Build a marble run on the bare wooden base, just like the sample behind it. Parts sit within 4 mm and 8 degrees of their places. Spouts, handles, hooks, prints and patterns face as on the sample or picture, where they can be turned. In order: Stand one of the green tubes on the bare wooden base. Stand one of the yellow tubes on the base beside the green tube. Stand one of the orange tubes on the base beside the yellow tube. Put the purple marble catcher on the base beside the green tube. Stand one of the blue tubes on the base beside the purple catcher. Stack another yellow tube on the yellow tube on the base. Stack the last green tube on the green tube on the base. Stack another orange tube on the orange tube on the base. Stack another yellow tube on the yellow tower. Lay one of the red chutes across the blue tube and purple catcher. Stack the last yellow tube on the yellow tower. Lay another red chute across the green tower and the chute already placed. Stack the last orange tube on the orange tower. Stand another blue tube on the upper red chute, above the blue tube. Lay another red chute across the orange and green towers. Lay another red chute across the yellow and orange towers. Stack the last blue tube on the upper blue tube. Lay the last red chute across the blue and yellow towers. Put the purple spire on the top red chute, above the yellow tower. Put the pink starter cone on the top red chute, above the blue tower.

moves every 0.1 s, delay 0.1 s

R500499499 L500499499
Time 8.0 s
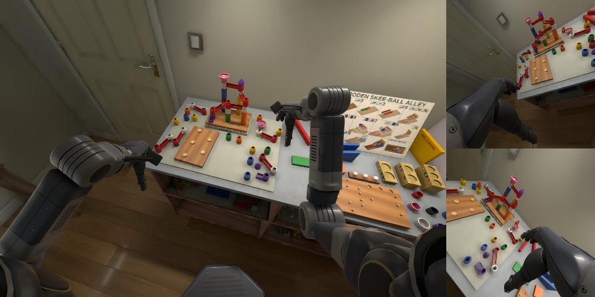C552 R554615364500600500494500600096t515488623i521606624m504606625r487607622l472604602e564621288 L445615323500600500506500400096t515512623i521394624m504394625r487393622l472396602e394608257

Re508498500
Re519496499
Re527494498
Re530492499
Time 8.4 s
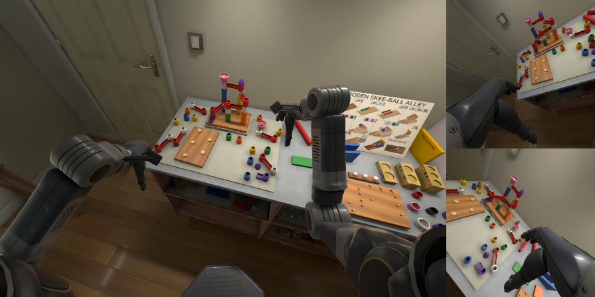C552 R554615365500600500494500600096t515488623i521606624m504606625r487607622l472604602e571620287 L444616323500600500506500400096t515512623i521394624m504394625r487393622l472396602e394608257

Re530491499
Re530488498
Re531485498
Re531483498
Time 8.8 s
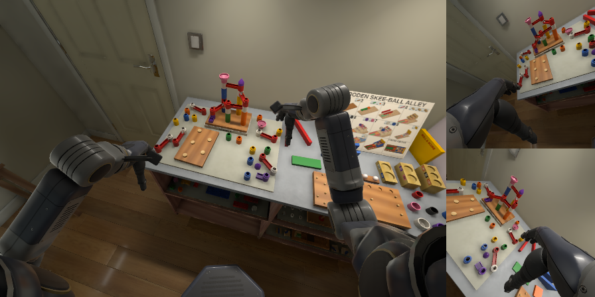C552 R554615365500600500494500600096t515488623i521606624m504606625r487607622l472604602e585614287 L444616323500600500506500400096t515512623i521394624m504394625r487393622l472396602e394608257

Re531481499
Re531478499
Re531474499
Re530471499
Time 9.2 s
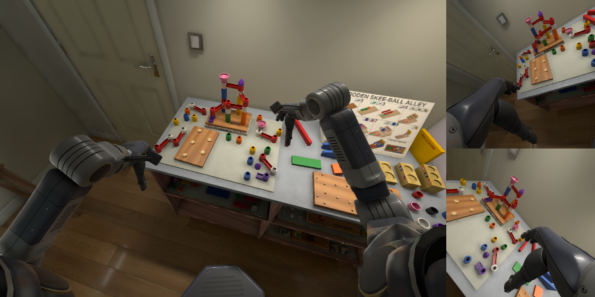C552 R554615365500600500494500600096t515488623i521606624m504606625r487607622l472604602e598605286 L444615323500600500506500400096t515512623i521394624m504394625r487393622l472396602e394608257

Re528468500
Re526465500
Re524462500
R500500498e521460500
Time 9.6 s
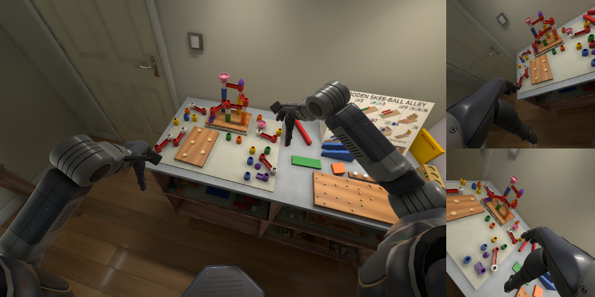C552 R554615365500600500494500600096t515488623i521606624m504606625r487607622l472604602e610589286 L444615323500600500506500400096t515512623i521394624m504394625r487393622l472396602e394608257

Re513472500
hold
hold
L500500499
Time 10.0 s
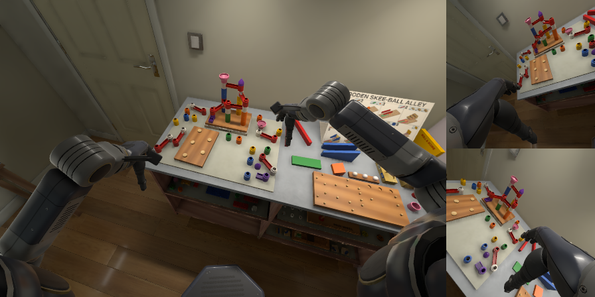C552 R554615364500600500494500600096t515488623i521606624m504606625r487607622l472604602e613582286 L444616323500600500506500400096t515512623i521394624m504394625r487393622l472396602e394608257

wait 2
R500502499 L500502498
R500506499e500505501 L500507498e500507501
R500512499e501511501 L500512499e499513502
R500517499e500517501 L500517499e500518502
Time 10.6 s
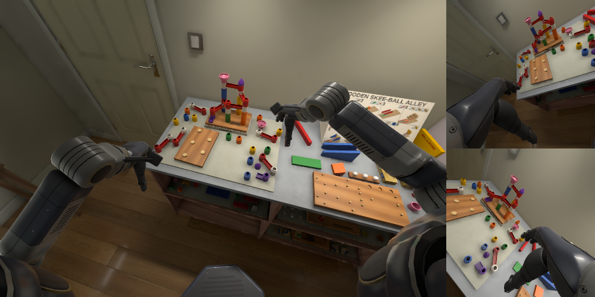C552 R554616365500600500494500600096t515488623i521606624m504606625r487607622l472604602e613583286 L444616323500600500506500400096t515512623i521394624m504394625r487393622l472396602e394609257

R500521499e499521500 L500521499e501521499
R500525499e499524499 L500526499e502524496
R500523499e499522500 L500523499e501522498
R500520498e499520501 L500520499e500520500
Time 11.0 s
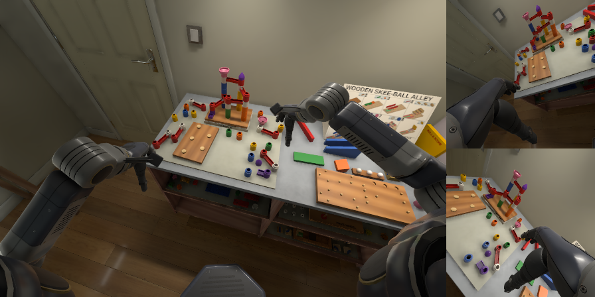C552 R554617365500600500494500600096t515488623i521606624m504606625r487607622l472604602e613584286 L445617323500600500506500400096t515512623i521394624m504394625r487393622l472396602e395610255

R500519498e500520501 L500519499e500519500
R500518499e499519501 L499518499e500519501
R500519499e499519501 L500519498e500520501
R500518499e500519502 L500519498e499520502
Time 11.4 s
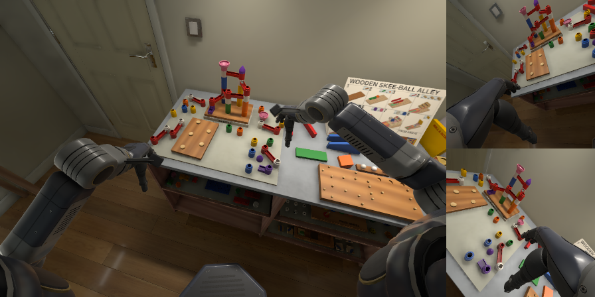C552 R554617365500600500494500600096t515488623i521606624m504606625r487607622l472604602e613584286 L444617323500600500506500400096t515512623i521394624m504394625r487393622l472396602e395610255

R500521499e499522501 L500521499e500521501
R499520499e499521501 L500520499e500520501
R499520499e499520501 L500520499e500520500
R500518499e500519501 L500518499e500519501
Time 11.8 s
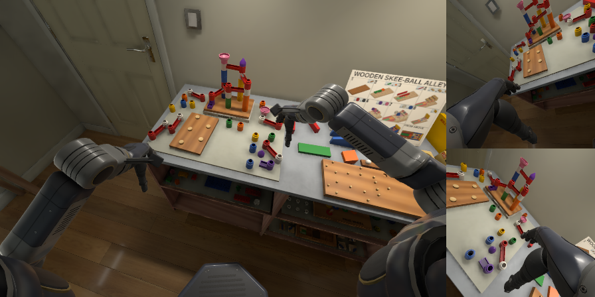C552 R554617365500600500494500600096t515488623i521606624m504606625r487607622l472604602e613584286 L444617323500600500506500400096t515512623i521394624m504394625r487393622l472396602e395610255

R500518499e500520501 L500519499e500519501
R500518499e500520501 L500519499e500519501
R500518499e500519501 L499518499e500519501
R500519499e500519501 L500518499e500519501
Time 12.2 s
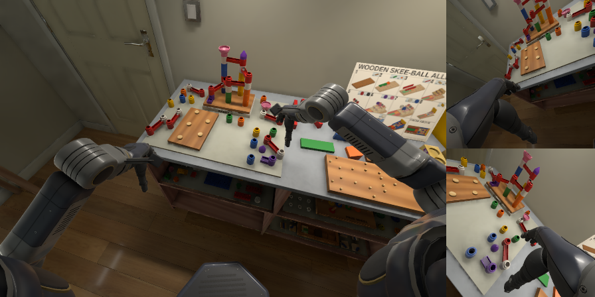C552 R554617365500600500494500600096t515488623i521606624m504606625r487607622l472604602e613584286 L444617323500600500506500400096t515512623i521394624m504394625r487393622l472396602e395610255

R500518499e500519501 L500518499e500519501
R500519498e500520501 L500519499e500519501
R500518498e500519501 L500519499e499519501
R500515499e500518502 L500516499e499518504
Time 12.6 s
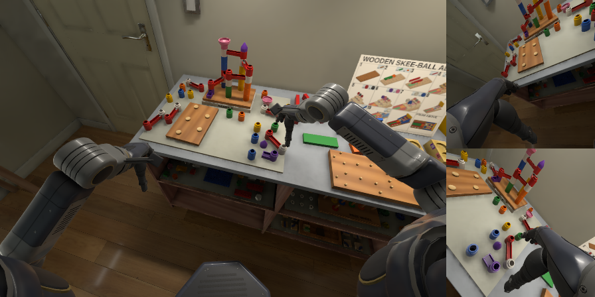C552 R554617364500600500494500600096t515488623i521606624m504606625r487607622l472604602e613584286 L444617323500600500506500400096t515512623i521394624m504394625r487393622l472396602e394610255

R500510499e500513503 L500510499e498513506
R500505499e500507502 L500504499e499506504
hold
hold
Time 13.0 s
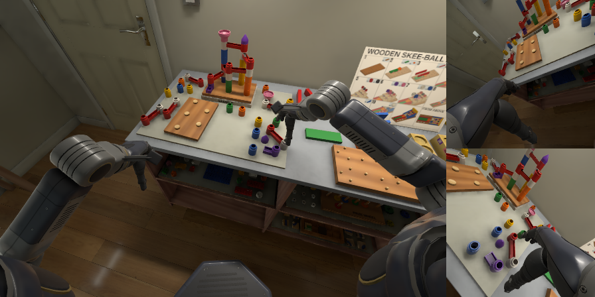C552 R554615364500600500494500600096t515488623i521606624m504606625r487607622l472604602e613581286 L444615323500600500506500400096t515512623i521394624m504394625r487393622l472396602e394608257

R500500499
hold
hold
B503502499
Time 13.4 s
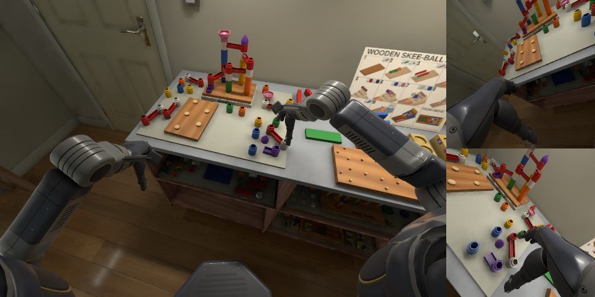C552 R554615365500600500494500600096t515488623i521606624m504606625r487607622l472604602e613582286 L444615323500600500506500400096t515512623i521394624m504394625r487393622l472396602e394608257

B511506495
B522512491
L498502502 B532517487
B540522484
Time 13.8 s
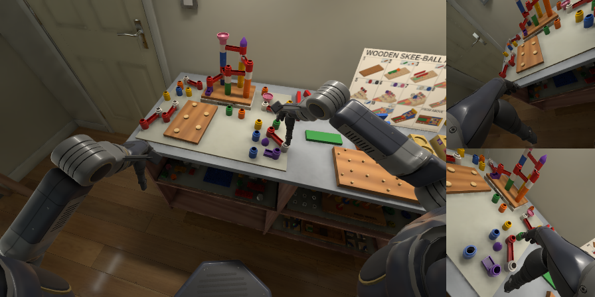C551 R554615365499600500494500600096t515488623i521606624m504606625r487607622l472604602e612582288 L444615323500600500506500400096t515512623i521394624m504394625r487393622l472396602e393608258

B547526481
B552528479
B556529477
B557530477
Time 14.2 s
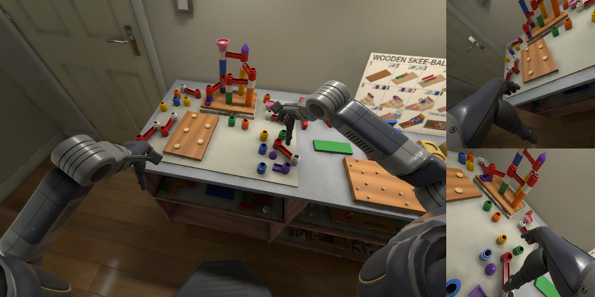C552 R554615365500600500494500600096t515488623i521606624m504606625r487607622l472604602e613582287 L445616323500600500506500400096t515512623i521394624m504394625r487393622l472396602e394608257

B556530477
B552528479
B548526481
B542522483
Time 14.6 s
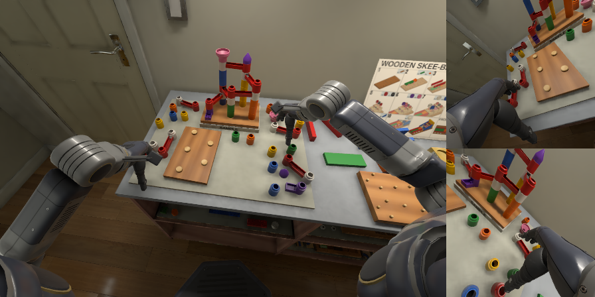C552 R554615364500600500494500600096t515488623i521606624m504606625r487607622l472604602e614582286 L445616322500600500506500400096t515512623i521394624m504394625r487393622l472396602e395608256

B534518486
B524513490
B514508494
hold
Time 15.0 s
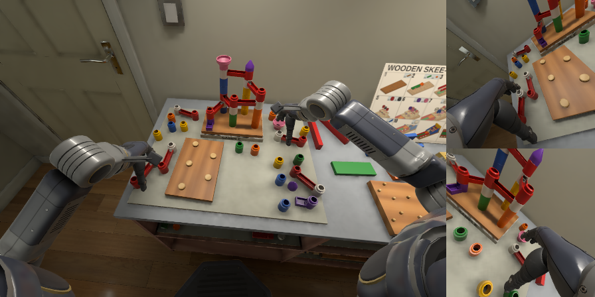C552 R554615364500600500494500600096t515488623i521606624m504606625r487607622l472604602e614582285 L445616322500600499506499400096t515512623i521394624m504394625r487393622l472396602e395608255

hold
hold
hold
hold
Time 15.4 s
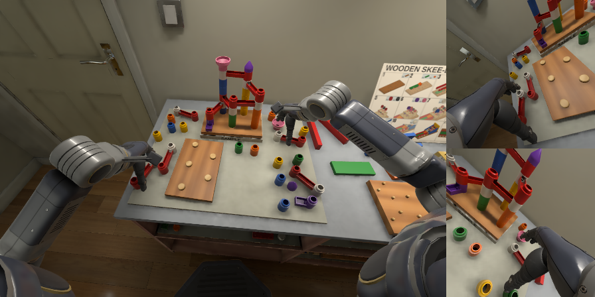C551 R554615365500600500494500600096t515488623i521606624m504606625r487607622l472604602e613582287 L444615323500600500506500400096t515512623i521394624m504394625r487393622l472396602e394608257

hold
hold
hold
hold
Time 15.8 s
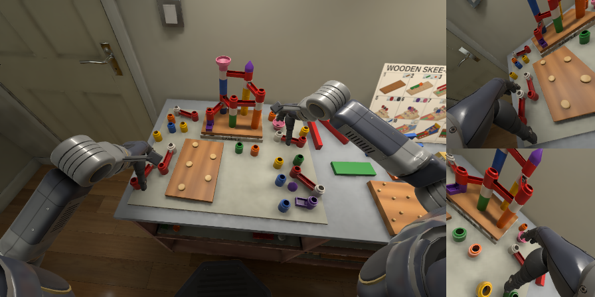C552 R554615365500600500494500600096t515488623i521606624m504606625r487607622l472604602e613582286 L444616323500600500506500400096t515512623i521394624m504394625r487393622l472396602e394608257

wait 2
Lr500504501
Li501500500m501500500r500524499l501512505
Li502500500m502500500r501557481l505543504
Li502500500r502559455l507562480
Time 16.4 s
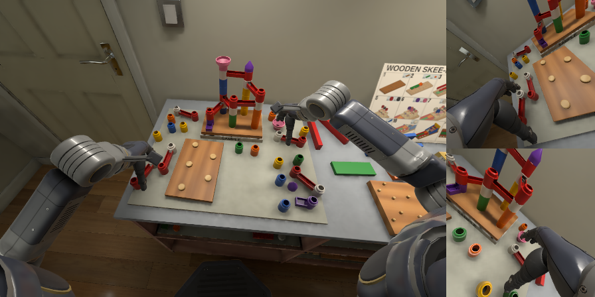C552 R554615365500600500494500600096t515488623i521606624m504606625r487607622l472604602e613582286 L444616323500600500506500400096t515512623i522395624m505394625r487410622l473404606e394608257

Lr502537451l505549456
Ll503521459
Lr501501489l501502478
Ll500499492
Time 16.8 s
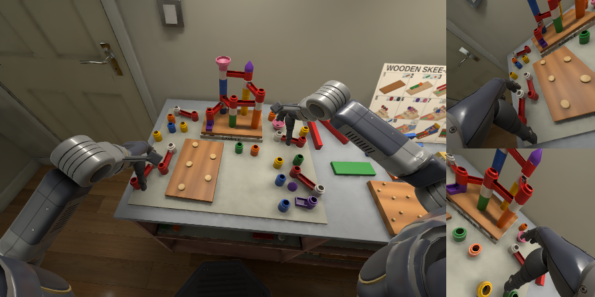C552 R554615365500600500494500600096t515488623i521606624m504606625r487607622l472604602e613582286 L444616323500600500506500400096t515512623i523394624m506394625r489460571l479462566e394608257

Lr500500498
Rr500497501 Lr500500498l500499497
Ri501500500m501500500r500476499l501488505 Lr500500498
Ri502500500m502500500r501442481l505457504 Lr500500498
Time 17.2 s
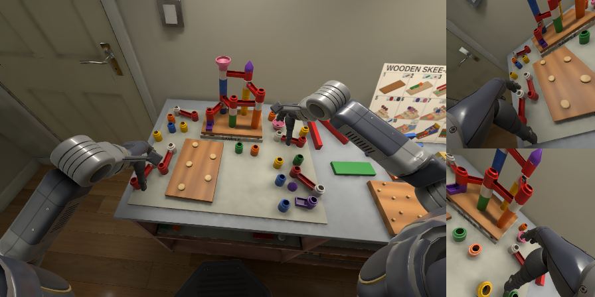C552 R554615365500600500494500600096t515488623i521606624m504606625r487604622l472604602e613582286 L444616323500600500506500400096t515512623i523394624m506394625r490460569l479461560e394608257

Ri502500500r502441455l507438480 Lr500500498
Rr503463450l505451456
Rl503479459
Rr501499489l501498478
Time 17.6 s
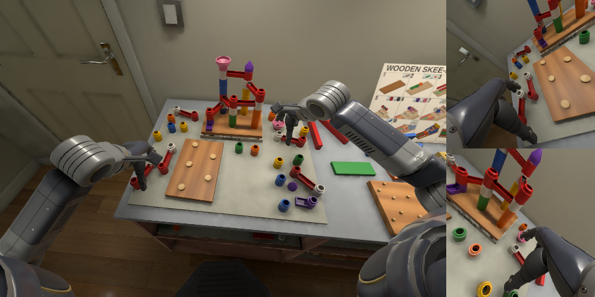C552 R554615365500600500494500600096t515488623i523606624m506606625r490540575l479538574e613582286 L444616323500600500506500400096t515512623i523394624m506394625r490460567l479460559e394608257

Rl500501492
R502500500500499500500t500505501i500491501m500494500r500501496l500501495 L502500500t500495501i500509501m500506500
R508502504500497500500t500512501i500485501m500488500 L510501504500502500500t500488501i500515501m500512500
R517504510500494500500t500512501i501486500m500488500 L520502510500505500500t500488501i501514500m500512500
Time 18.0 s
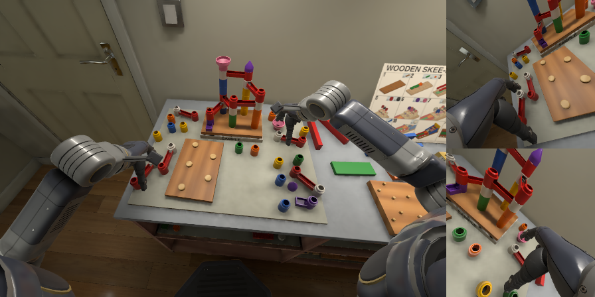C552 R555616365500600500493500600095t515491624i523599625m506603625r490540568l479539560e614582286 L445616323500600500506500400095t515509624i523401625m506397625r490460567l479460559e395608259

R527507517500489500500t500513500i501489500m500488500 L532503517500509500500t500487500i501511500m500512500
R533509521500485500500t500512500i500488500m500488500 L541505522500511500500t500488500i500512500m500512500
R535510521501484500500t500513500i500487500m500488500 L546505524501513500500t500487500i500513500m500512500e515491538
R534510520501483500500t500512500i500494500m500488500 L547505524501515500500t500488500i500506500m500512500e516489537
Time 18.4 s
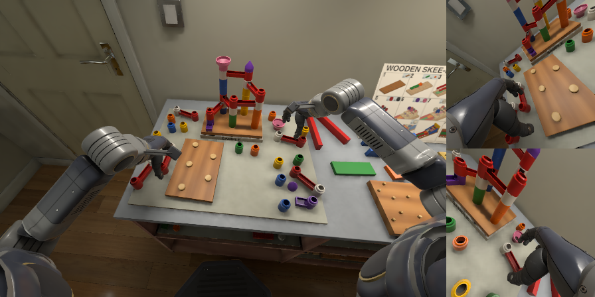C552 R566619373500600499475501597062t515507624i524582625m506586625r490540566l479539559e615583283 L460618331500600499492499400062t515493624i524418625m506414625r490460567l479460559e400605274

R533510520501482500500t500504500i500495500m500495500 L547506523500516500500t500496500i500505500m500505500e518490535
R531510519501483500500t500503500m501495500 L546506524500517499500t500497500m500505500e521491532
R527511516500487500500t500503500 L546505525501517499500t500497500e523491529
R520511513500490499500t500501500m500499500 L546505525501517499500t500499500m500501500e525490528
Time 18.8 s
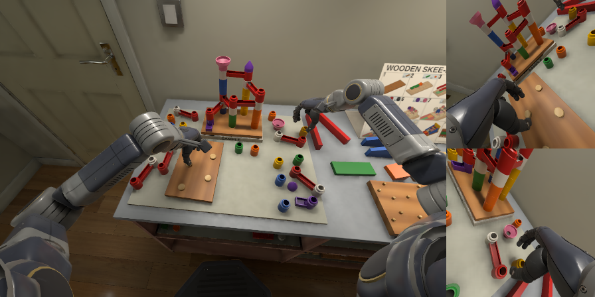C552 R580624382499600500452500588046t515515624i524576625m506577625r490540566l479539559e612583286 L480620343499600499468499405046t515485624i524424625m506423625r490460567l479460559e409600289

R512508508501493499500t500508499i500496499m500496499r500500498l500500499 L547505524501517499500t500492499i500504499m500504499r500499498l500500499e527489527
R506506503t500501500i500499500m500499500r499500500l500500501 L546506524501516499500t500499500i500501500m500501500r500499499l500501500e529488526
R502503500i500501500l500500501 L544506523501515499500i500499500
R501500499t500498500r500500501 L540506522501513499500t500502500
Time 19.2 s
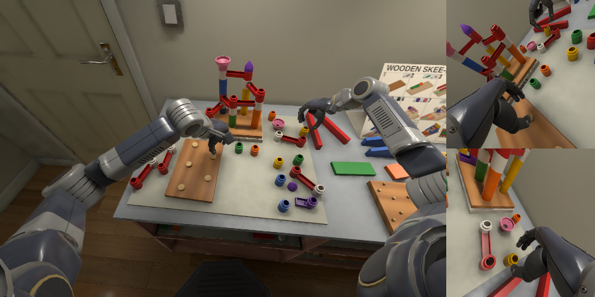C552 R585628385500600500445500584039t515520624i524573625m507575625r490540566l478539559e610584288 L501623354499600499446499416039t515480624i524426625m506425625r490460566l478461559e421595300

R500499499 L533507518501510499500
L524507513501507499500
R498499499500499500500 L514507508501504499500
L507506504
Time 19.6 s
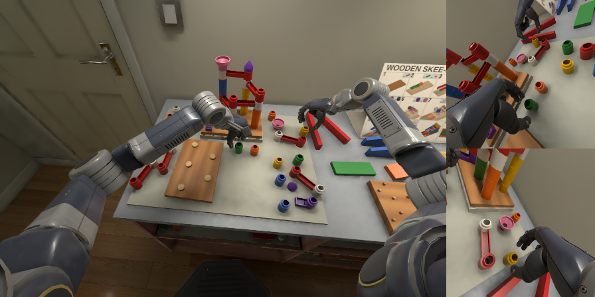C552 R585628385500600500445500584042t515518624i524575625m507575625r490540566l478539560e610584288 L514626361500600500435500424042t515482624i524425625m506425625r490459566l478461559e430593305

L502503501500501500500
L500501500
hold
hold
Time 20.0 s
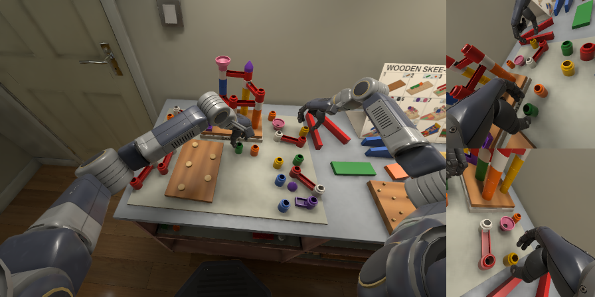C552 R585628385500600500445500583042t515518624i524575625m507575625r490540566l478539560e610584289 L516628362500600500434499425042t515482624i524425625m506425625r490459566l478461559e432593305

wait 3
R499498498 L498499498
L498498498
R499498498
hold
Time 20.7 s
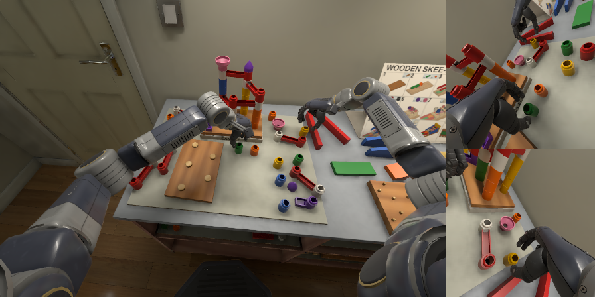C552 R585628385500600500445500583042t515518624i524575625m507575625r490540566l478539560e610584288 L515628362500600500434500425042t515482624i524425625m506425625r490459566l478461559e431593305

hold
L500503499
L500507499501500499500
L500511499
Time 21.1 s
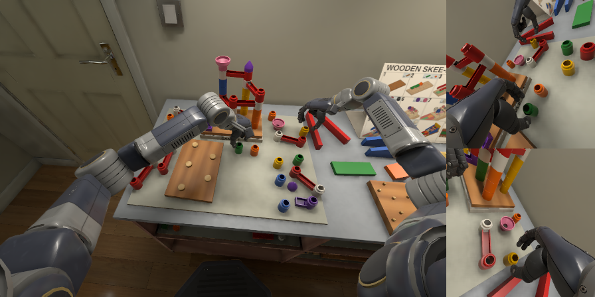C552 R585628385500600500445500583042t515518624i524575625m507575625r490540566l478539560e610584288 L516629362500600500434500425042t515482624i524425625m506425625r490459566l478461559e431594304

L499513499e500503498
L499514499
L499513499t500498500i500502500m501502500
L499510499t500495500
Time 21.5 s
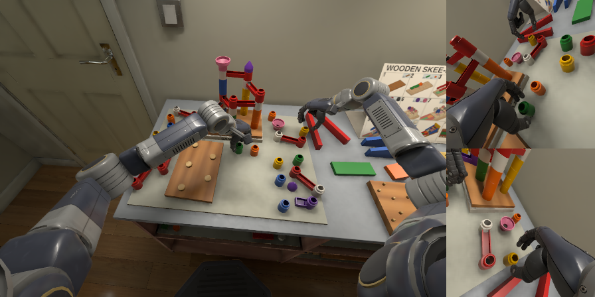C552 R585628385500600500445500583042t515518624i524575625m507575625r490540566l478539560e610584288 L516635362500600500434501425041t515481624i524425625m506425625r490459566l478461559e431596303

L499506499t500498500m500502500
Lt500494499i500503499m500503499
L499500499t500501500i500501500m499500500
Lt500499500i500502500m500502500
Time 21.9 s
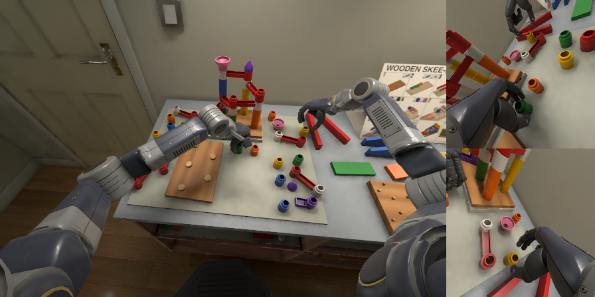C552 R585628385500600500445500583042t515518624i524575625m507575625r490540566l478539560e610584288 L516637362500600500434501425034t515477624i524428625m506428625r490459566l478461559e431597302

Lt500497500m500502500
Lt500500501m500501500
Lt500495500i500502500m500503500
Lt500499500
Lt500495499
Lt501487497i499506499m500506498r500500498l501499498
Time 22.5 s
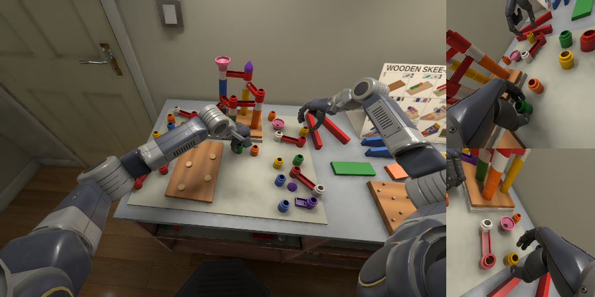C552 R585628385500600500445500583042t515518624i524575625m507575625r490540566l478539560e610584288 L516637362500600500434501425029t515474624i524430625m506431625r490459566l478461559e431597302

Lt502479494i499510498m500510497r500500497
L500498499t501484496i499508499m500509497l501499497
L499488498t501483495i499509498m500510497r500500497
L496478497r500500497l500500498
